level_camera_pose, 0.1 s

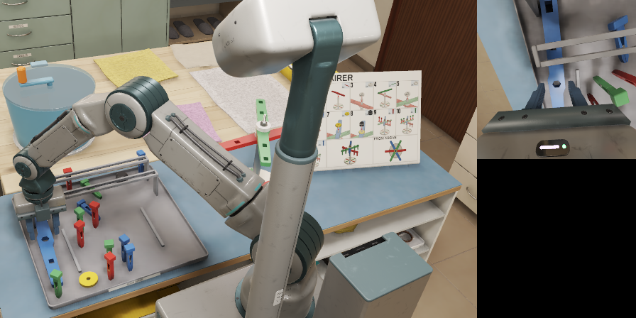R -374 1040 1010, 0 100 1, 91 0 42, 47. Base. Camera 1901, 6 60 80, 99 -10 0
R407760503500600501591500542047 B500500500

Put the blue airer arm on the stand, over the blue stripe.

R406764503500600501591500542047
